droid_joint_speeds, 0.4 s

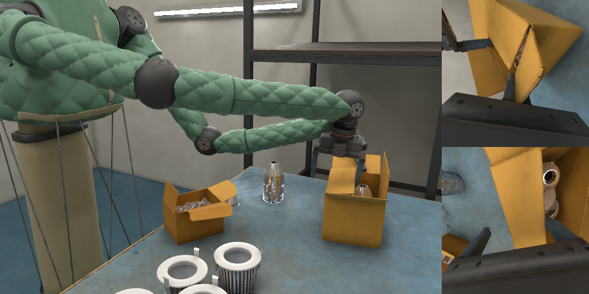R joints 76 -3 -89 45 -99 85 -53, 940 169 156, -8 -2 -100, 98 20 -9, 110. L joints 33 7 13 73 52 -79 13, 988 304 145, 53 -67 -52, -13 55 -83, 3. Torso joints 785. Camera 1180 -817 562, -51 81 -30, 85 53 -2

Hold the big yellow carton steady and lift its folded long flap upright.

[0.08, 0.15, 0.03, 0.36, 0.04, 0.10, 0.20, 0.00, 0.00, 0.00, 0.00, 0.01, 0.00, 0.00, 0.00, 0.97, 0.000]
